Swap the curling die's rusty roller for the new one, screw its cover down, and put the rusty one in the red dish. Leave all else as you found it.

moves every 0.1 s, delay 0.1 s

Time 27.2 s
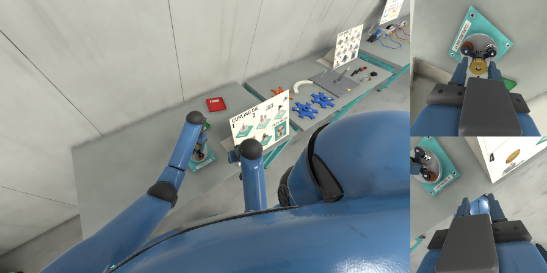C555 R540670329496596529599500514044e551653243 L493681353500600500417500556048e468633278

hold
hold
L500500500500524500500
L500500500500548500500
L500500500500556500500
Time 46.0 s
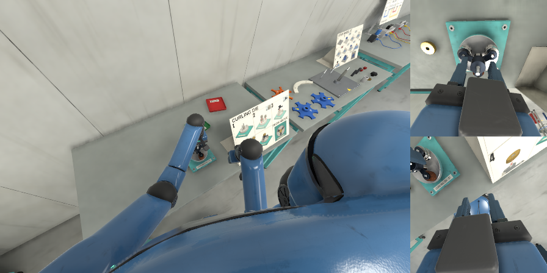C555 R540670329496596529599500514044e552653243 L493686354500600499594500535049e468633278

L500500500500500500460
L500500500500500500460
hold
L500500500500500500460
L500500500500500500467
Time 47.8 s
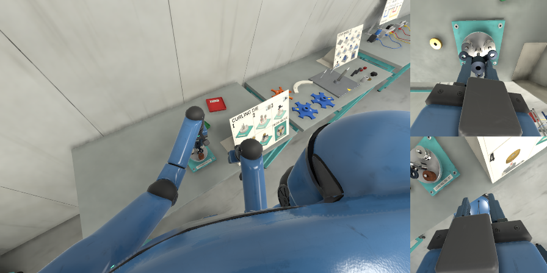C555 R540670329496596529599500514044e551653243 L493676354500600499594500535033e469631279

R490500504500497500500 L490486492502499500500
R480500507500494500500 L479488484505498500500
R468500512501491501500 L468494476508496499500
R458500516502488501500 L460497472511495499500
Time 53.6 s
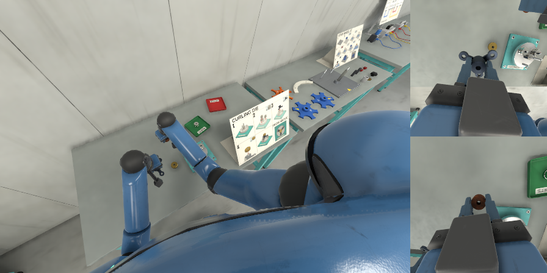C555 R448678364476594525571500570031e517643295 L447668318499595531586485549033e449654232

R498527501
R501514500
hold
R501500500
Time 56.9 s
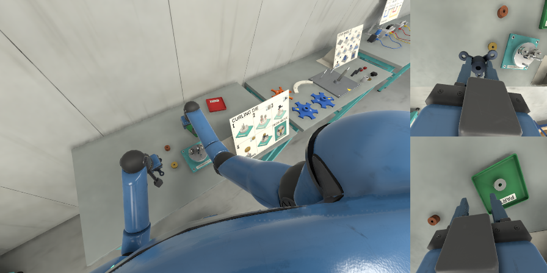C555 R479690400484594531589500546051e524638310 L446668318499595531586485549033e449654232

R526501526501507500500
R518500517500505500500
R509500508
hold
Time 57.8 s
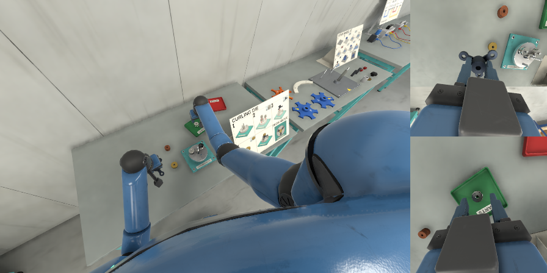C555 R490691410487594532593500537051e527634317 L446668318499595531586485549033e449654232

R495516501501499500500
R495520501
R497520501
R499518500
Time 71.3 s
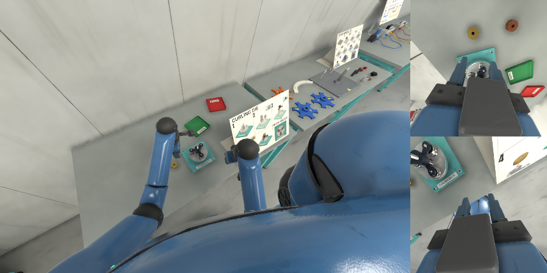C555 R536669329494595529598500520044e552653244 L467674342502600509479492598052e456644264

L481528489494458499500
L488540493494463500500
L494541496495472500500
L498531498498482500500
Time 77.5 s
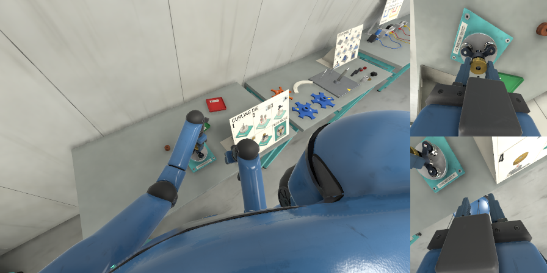C555 R536669329494595529598500520044e552653244 L493681354500600500433500575037e468632279

L500502500500557500500
L500502500500557500500
L500502500500558500500
L500502500500558500500
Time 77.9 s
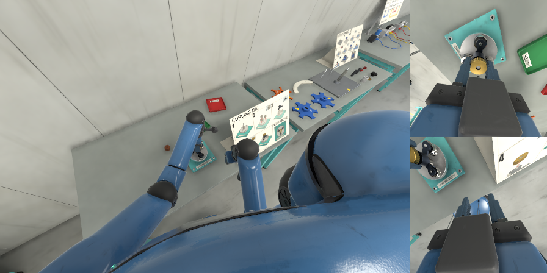C555 R536669329494595529598500520044e552653244 L493681354500600500514500599037e468632278

L500502500500558500500
L500502500500558500500
L500502500500558500500
L500502500500558500500
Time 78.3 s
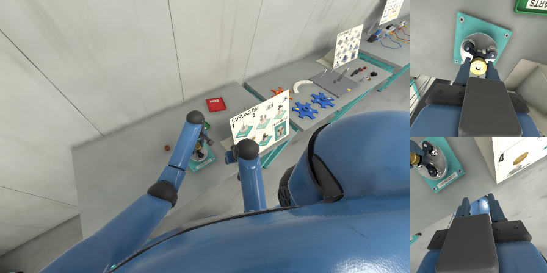C555 R536669329494595529598500520044e552653244 L493681354500600500585500552037e468633278

L500502500500558500500
L500502500499557500500
L500502500500558500500
L500502500500558500500
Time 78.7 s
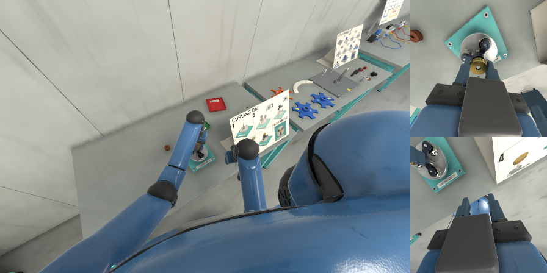C555 R536669329494595529598500520044e552653244 L493681354500600500595500468037e468632278

L500502500500558500500
L500502500500558500500
L500502500500558500500
L500502500500558500500
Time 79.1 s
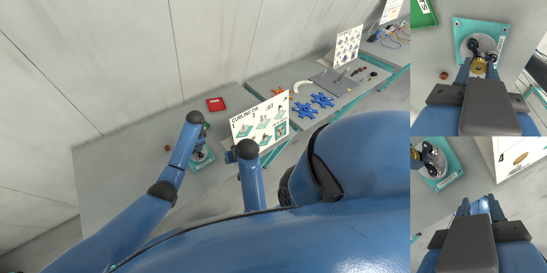C555 R536669329494595529598500520044e552653244 L493681354500600500546500411037e468633278

L500502500500557500500
L500502500500557500500
L500502500500558500500
L500502500500558500500
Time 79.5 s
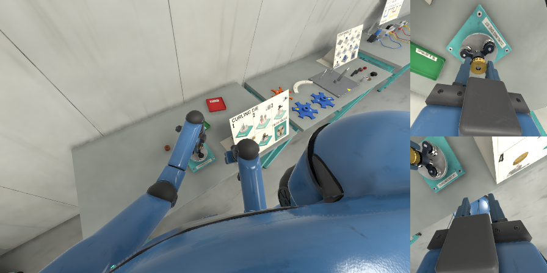C555 R536669329494595529598500520044e552653244 L493681354500600500461500408037e468632278

L500502500500558500500
L500502500500558500500
L500502500500554500511
L500502500500535500500
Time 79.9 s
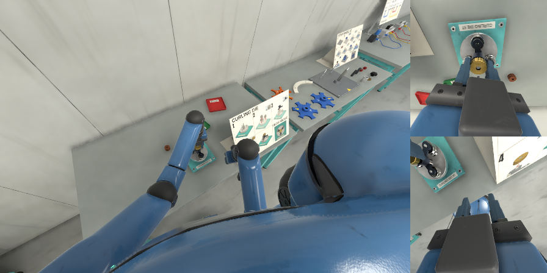C555 R536669329494595529598500520044e552653244 L493681354500600500402500481037e468632279

L500502500500516500500
hold
hold
hold
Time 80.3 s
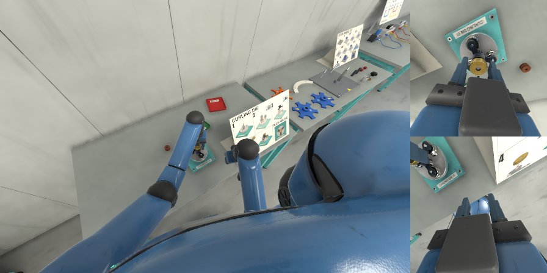C555 R536669329494595529598500520044e552653244 L493682353500600500400500504048e468632278

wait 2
L500500500500476500500
L500500500500452500500
L500499500500444500500
L500499500500443500500
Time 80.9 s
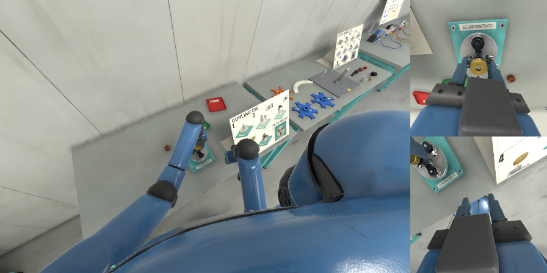C555 R536669329494595529598500520044e552653244 L493682353500600500409500459048e468633278

L500500500500442500500
L500500500500443500500
L500500500500443500500
L500500500500443500500
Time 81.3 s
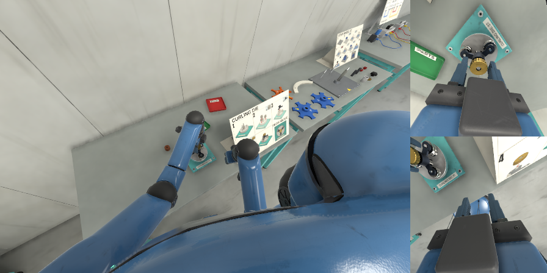C555 R536669329494595529598500520044e552653244 L493682354500600500474500403048e468633278

L500500500499443500500
L500499499499443500500
L500499499500443500500
L500500500500443500500
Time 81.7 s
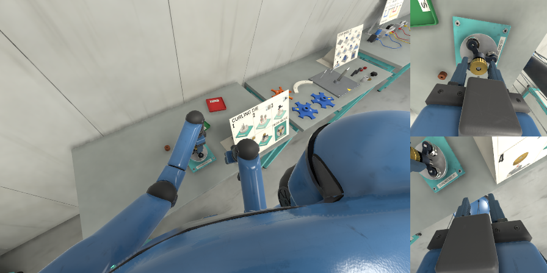C555 R536669329494595529598500520044e552653244 L493682353500600500558499418048e468632278

L500500500500443500500
L500500500500443500500
L500500500500443500500
L500499500500443500500
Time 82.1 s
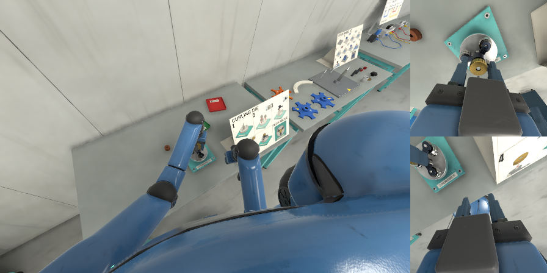C555 R536669329494595529598500520044e552653244 L493682353500600500600500492048e468633278

L500499500500443500500
L500500500499443500500
L500500500499443500500
L500500500500443500500
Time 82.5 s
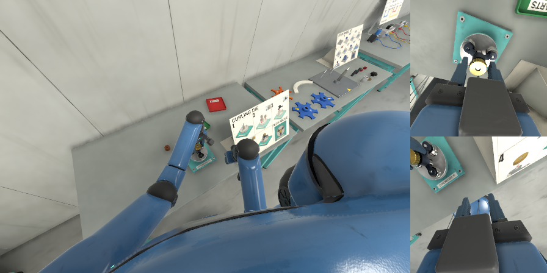C555 R536669329494595529598500520044e552653244 L493682354500600499570500572048e468632278

L500500499500443500500
L500500499500443500500
L500499500500443501500
L500499500500443501500
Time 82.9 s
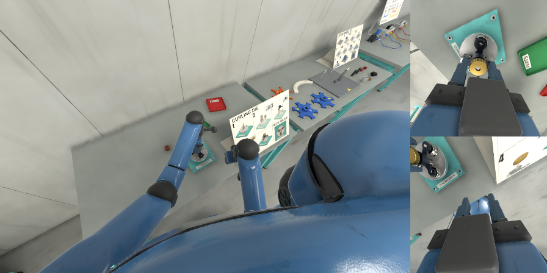C555 R536669329494595529598500520044e552653244 L493682353500600499490501599048e468632278

L500500500500443500500
L500500500500447500477
L500500500500465500500
L500500500500485500500
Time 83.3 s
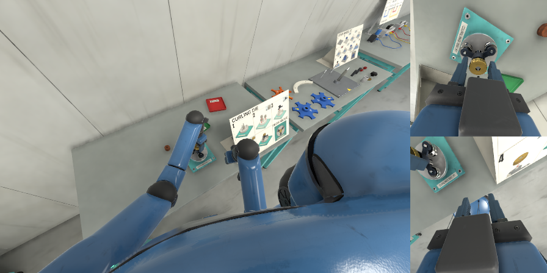C555 R536669329494595529598500520044e552653244 L493682354500600499421500561048e468632278

hold
hold
hold
hold
L500500500500524500500
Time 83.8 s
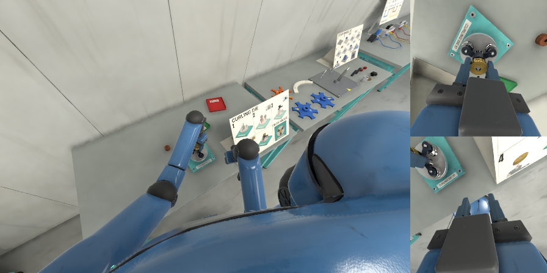C555 R536669329494595529598500520044e552653244 L493682354500600499417501556037e468632279

L500500500501548500500
L500500500501556500500
L499500500500557500500
L499500500500558500500
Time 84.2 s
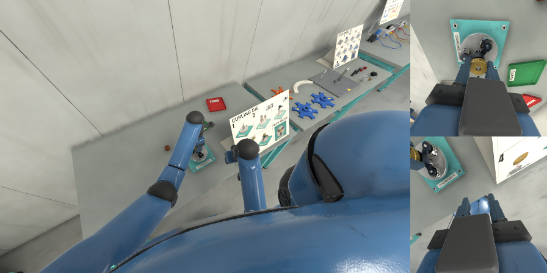C555 R536669329494595529598500520044e552653244 L493682353500600500471500596037e468632278

L499500500500557500500
L499500500500557500500
L499500501500557500500
L499500501500557500500
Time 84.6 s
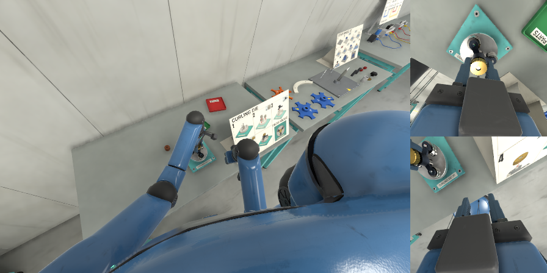C555 R536669329494595529598500520044e552653244 L493682353500600499555501583037e468632278

L500500501500557499500
L500500501500557499500
L500500501500557500500
L500500501500557500500
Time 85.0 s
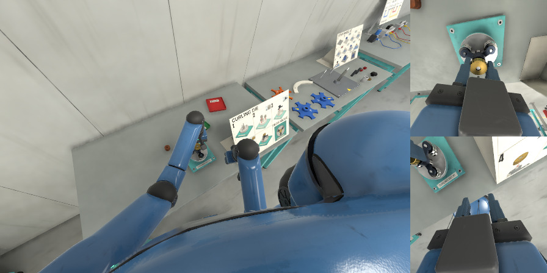C555 R536669329494595529598500520044e552653244 L493682353500600499599500511037e468632278

L500500501500558499500
L500500501500557499500
L500500501500557499500
L500500501500557499500
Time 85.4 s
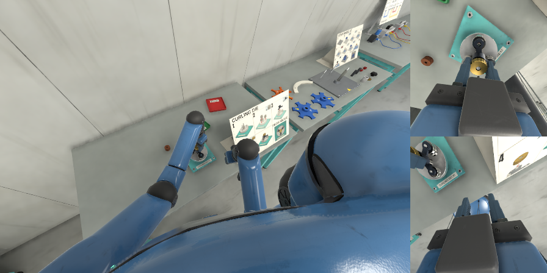C555 R536669329494595529598500520044e552653244 L493682353499600499572500431037e468632278

L500500501500557499500
L501500501500557499500
L501500500500557499500
L501500500500557500500
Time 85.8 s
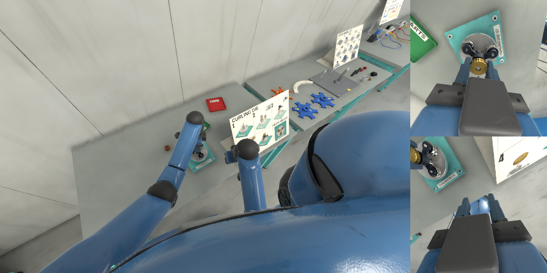C555 R536669329494595529598500520044e553653244 L493682354500600500493500400037e468633278

L500500500500557500500
L500500500500557500500
L500500500500557500500
L500500500500558500500
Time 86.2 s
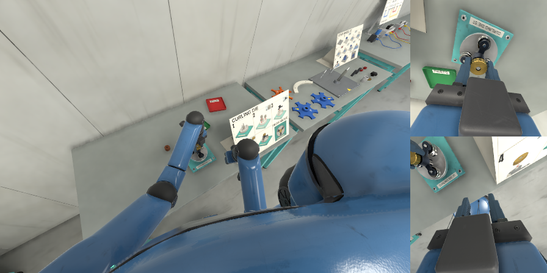C555 R536669329494595529598500520044e552653244 L493682353500600500419500442037e468633278

L500500500500554500511
L500500500500535500500
L500500500500515500500
hold
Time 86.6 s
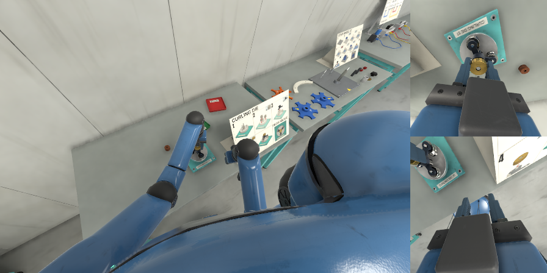C555 R536669329494595529598500520044e552653244 L493682354500600500400500503038e468633278

L500499500500501500500
hold
hold
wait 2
L500500500500475500500
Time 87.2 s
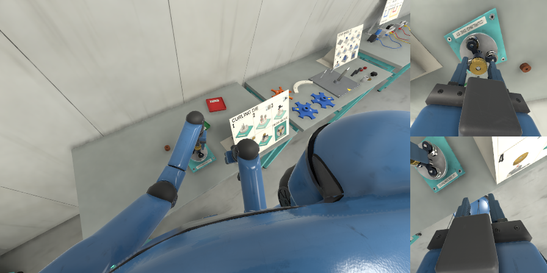C555 R536669329494595529598500520044e552653244 L493682354500600500400500505048e468633278

L500500500500451500500
L500500499500444500500
L500500499500443500500
L500500500500443500500
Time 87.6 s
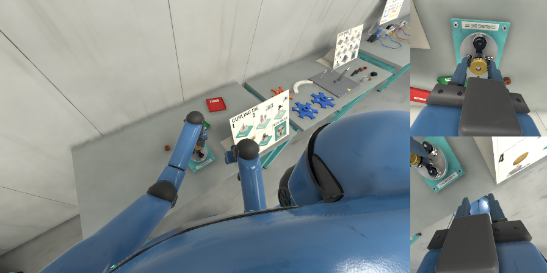C555 R536669329494595529598500520044e552653244 L493682353500600500414500449048e468633278

L500499500500443500500
L500499500500443500500
L500500500500443500500
L500500500499443500500
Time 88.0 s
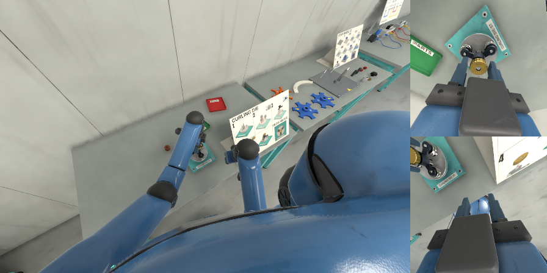C555 R536669329494595529598500520044e552653244 L493682353500600500474500403048e468633278

L500500500499443500500
L500500500500443500500
L500500499500443500500
L500499499500443500500
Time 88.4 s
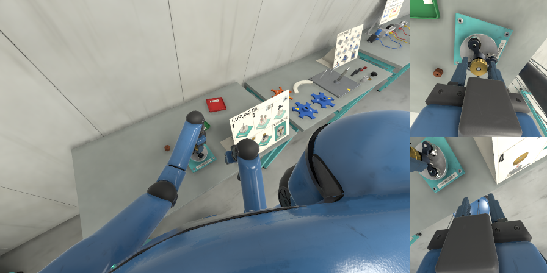C555 R536669329494595529598500520044e552653244 L493682354500600500566500425048e468632278

L500499500500443500500
L500500500500443500500
L500500500500443500500
L500500500500443500500
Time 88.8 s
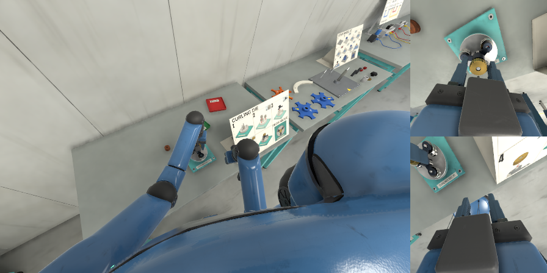C555 R536669329494595529598500520044e552653244 L493682353500600500600500503048e468633278

L500500500500443500500
L500500500500443500500
L500499500500443500500
L500499500500443500500
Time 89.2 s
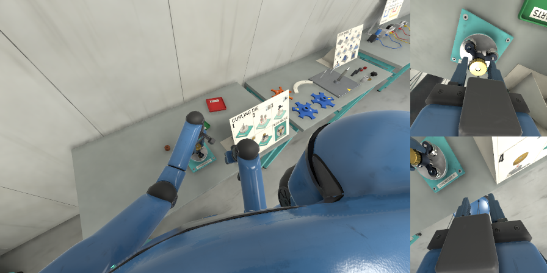C555 R536669329494595529598500520044e552653244 L493682353500600500562500579048e468633278

L500500500500443500500
L500500500500443500500
L500499500500443500500
L500499499500443500500
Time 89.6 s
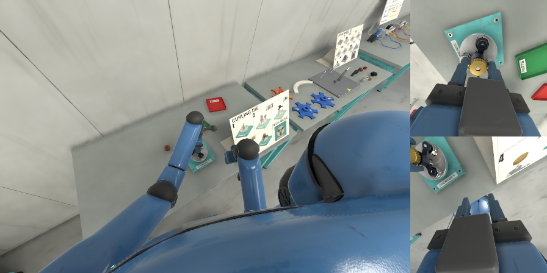C555 R536669329494595529598500520044e552653244 L493682354500600500490500599048e468632278

L500500499500447500477
L500500500500465500500
L500500500500485500500
hold
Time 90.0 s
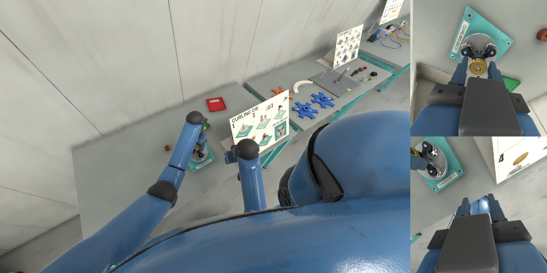C555 R536669329494595529598500520044e552653244 L493682353500600500421500561048e468633278

L500500500500499500500
hold
hold
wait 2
L500500500500525500500
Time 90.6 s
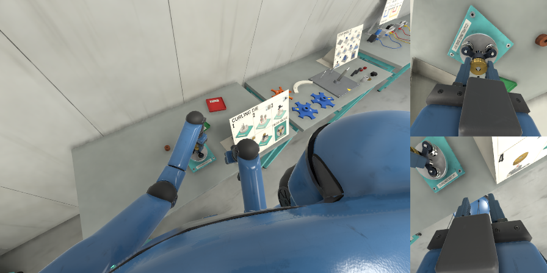C555 R536669329494595529598500520044e552653244 L493682354500600500417500555037e468633278

L500500500500549500500
L500500500500556500500
L500500500500557500500
L500500500500557500500
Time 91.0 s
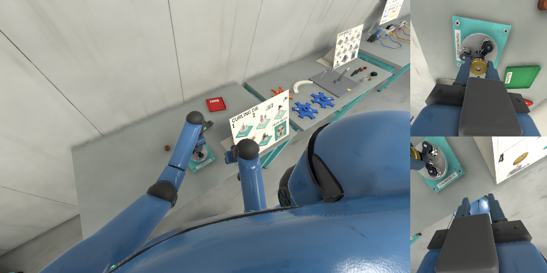C555 R536669329494595529598500520044e552653244 L493682353500600500461500592037e468633278

L500500500500557500500
L500500500500557500500
L500500500500557500500
L500500500500557500500
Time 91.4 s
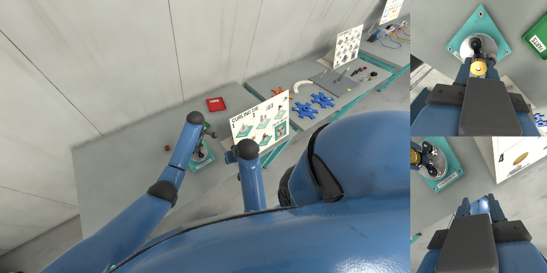C555 R536669329494595529598500520044e552653244 L493682353500600500546500589037e468633278

L500500500500557500500
L500500500500558500500
L500500501500558500500
L500500501500557500500
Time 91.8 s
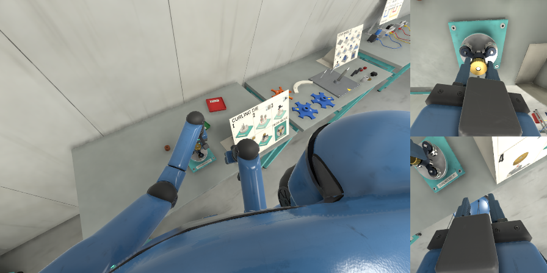C555 R536669329494595529598500520044e552653244 L493682353500600500598500522037e468633278

L500500501500557499500
L500500500500557500500
L500500500500557500500
L500500500500557500500
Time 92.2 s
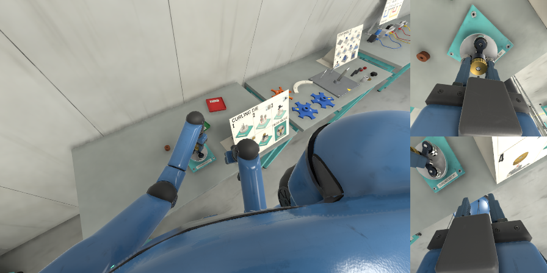C555 R536669329494595529598500520044e552653244 L493682353500600500579500439037e468633278

L500500500500557500500
L500500500500557500500
L500500500500557500500
L500500500500557500500
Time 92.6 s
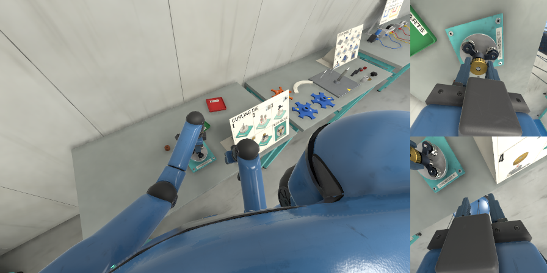C555 R536669329494595529598500520044e552653244 L493682353500600500503500400037e468633278

L500500500500557500500
L500500500500557500500
L500500500500557500500
L500500500500557500500
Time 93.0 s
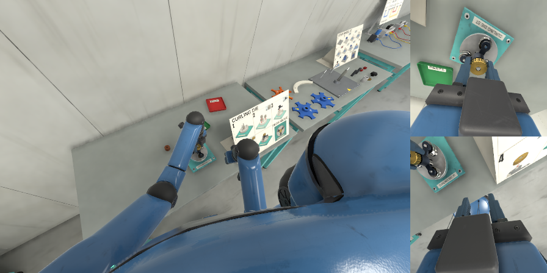C555 R536669329494595529598500520044e552653244 L493682353500600500426500433037e468633278

L500500500500554500511
L500500500500535500500
L500500500500515500500
L500500500500505500500
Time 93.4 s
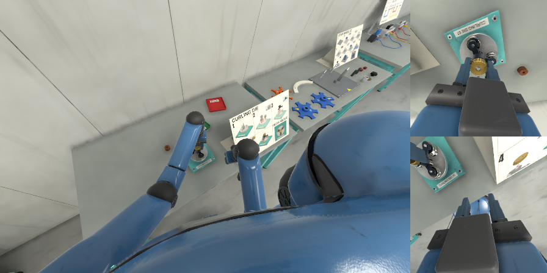C555 R536669329494595529598500520044e552653244 L493683353500600500400500497037e468633278

hold
hold
hold
hold
L500499500500475500500
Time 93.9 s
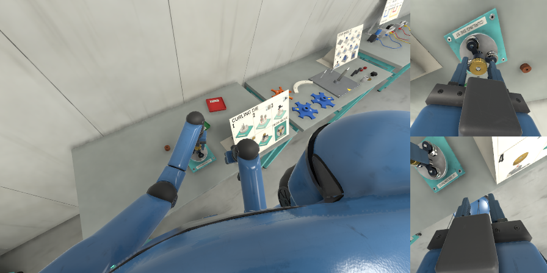C555 R536669329494595529598500520044e552653244 L493683353500600500400500505048e468633278

L500499500500451500500
L500500500500444500500
L500500500500443500500
L500500500500443500500
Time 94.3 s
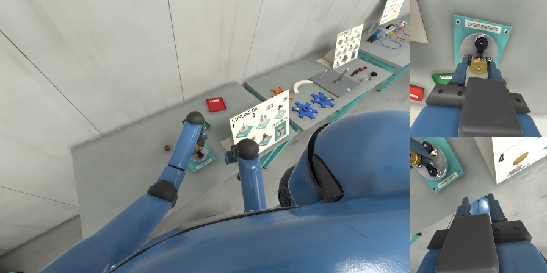C555 R536669329494595529598500520044e552653244 L493682354500600500414500448048e468633278

L500499500500443500500
L500499499500443500500
L500500499500443500500
L500500500499443500500
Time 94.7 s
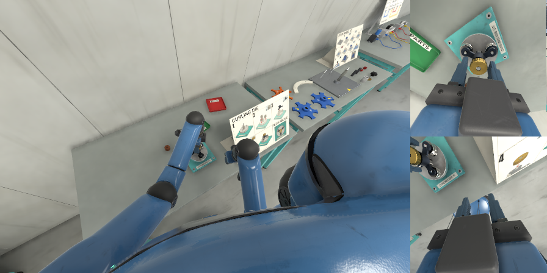C555 R536669329494595529598500520044e552653244 L493682353500600500485500401048e468633278

L500500500499443500500
L500500500500443500500
L500500500500443500500
L500499500500443500500
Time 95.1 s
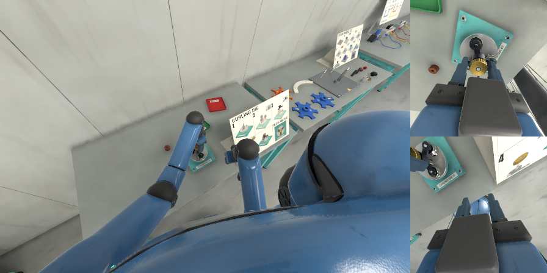C555 R536669329494595529598500520044e552653244 L493683353500600500574500433048e468633278

L500499500500443500500
L500500499500443500500
L500500500500443500500
L500500500500443500500
